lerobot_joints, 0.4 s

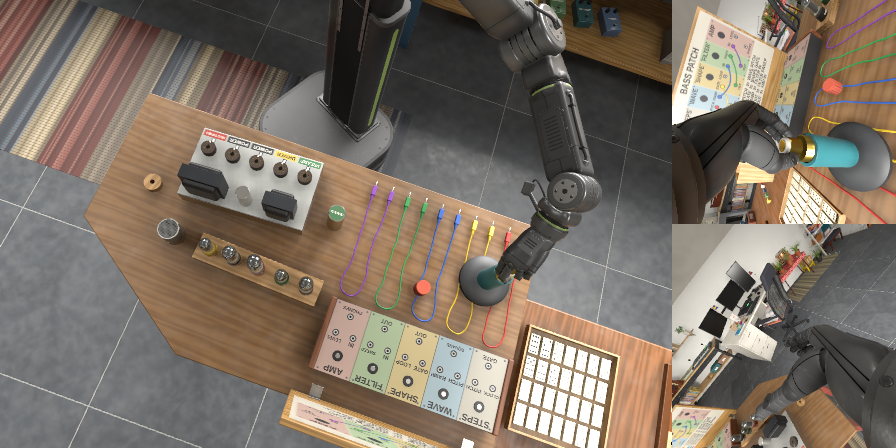R joints 41 47 -14 109 78 -65 88, 563 -187 1291, 15 96 -25, 91 -23 -35, 81, tips 13 -10 103, 18 89 104, 3 90 105, -11 90 102, -24 88 86. L joints -42 41 62 74 89 -50 -80, 199 731 963, 12 38 -92, -99 8 -10, 17, tips 13 -23 104, 19 -53 106, 5 -52 105, -8 -36 47, -18 -35 42. Torso joints 858. Base. Camera 600 570 1821, -23 -16 -96, -75 66 7
{"right_j1.pos": 41.0, "right_j2.pos": 47.4, "right_j3.pos": -13.5, "right_j4.pos": 109.2, "right_j5.pos": 77.7, "right_j6.pos": -65.4, "right_j7.pos": 88.3, "right_grip.pos": 100, "right_thumb_x.pos": 12.5, "right_thumb_y.pos": -10.4, "right_thumb_z.pos": 103.3, "right_index_x.pos": 17.8, "right_index_y.pos": 89.0, "right_index_z.pos": 104.3, "right_middle_x.pos": 3.3, "right_middle_y.pos": 89.6, "right_middle_z.pos": 105.3, "right_ring_x.pos": -10.6, "right_ring_y.pos": 89.9, "right_ring_z.pos": 102.2, "right_little_x.pos": -23.6, "right_little_y.pos": 87.9, "right_little_z.pos": 85.8, "left_j1.pos": -42.3, "left_j2.pos": 41.0, "left_j3.pos": 61.8, "left_j4.pos": 73.7, "left_j5.pos": 89.0, "left_j6.pos": -50.4, "left_j7.pos": -79.7, "left_grip.pos": 21, "left_thumb_x.pos": 12.5, "left_thumb_y.pos": -22.6, "left_thumb_z.pos": 104.5, "left_index_x.pos": 19.4, "left_index_y.pos": -53.0, "left_index_z.pos": 105.5, "left_middle_x.pos": 5.4, "left_middle_y.pos": -51.8, "left_middle_z.pos": 105.1, "left_ring_x.pos": -8.1, "left_ring_y.pos": -35.7, "left_ring_z.pos": 46.9, "left_little_x.pos": -18.4, "left_little_y.pos": -35.2, "left_little_z.pos": 42.3, "t1.pos": 857.6, "forward.pos": 0.0, "left.pos": 0.0, "turn_left.pos": 0.0}

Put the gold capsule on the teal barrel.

{"right_j1.pos": 41.1, "right_j2.pos": 47.3, "right_j3.pos": -13.6, "right_j4.pos": 109.1, "right_j5.pos": 77.6, "right_j6.pos": -65.4, "right_j7.pos": 88.4, "right_grip.pos": 100, "right_thumb_x.pos": 12.5, "right_thumb_y.pos": -10.3, "right_thumb_z.pos": 103.3, "right_index_x.pos": 17.8, "right_index_y.pos": 89.0, "right_index_z.pos": 104.3, "right_middle_x.pos": 3.3, "right_middle_y.pos": 89.6, "right_middle_z.pos": 105.3, "right_ring_x.pos": -10.6, "right_ring_y.pos": 89.9, "right_ring_z.pos": 102.2, "right_little_x.pos": -23.6, "right_little_y.pos": 87.8, "right_little_z.pos": 85.8, "left_j1.pos": -41.6, "left_j2.pos": 41.0, "left_j3.pos": 61.3, "left_j4.pos": 73.0, "left_j5.pos": 89.0, "left_j6.pos": -50.2, "left_j7.pos": -80.3, "left_grip.pos": 3, "left_thumb_x.pos": 13.6, "left_thumb_y.pos": -36.3, "left_thumb_z.pos": 101.2, "left_index_x.pos": 18.5, "left_index_y.pos": -44.6, "left_index_z.pos": 103.0, "left_middle_x.pos": 5.2, "left_middle_y.pos": -47.6, "left_middle_z.pos": 103.6, "left_ring_x.pos": -8.2, "left_ring_y.pos": -35.9, "left_ring_z.pos": 46.8, "left_little_x.pos": -18.0, "left_little_y.pos": -34.7, "left_little_z.pos": 42.6, "t1.pos": 857.5, "forward.pos": -0.1, "left.pos": 0.0, "turn_left.pos": 0.0}
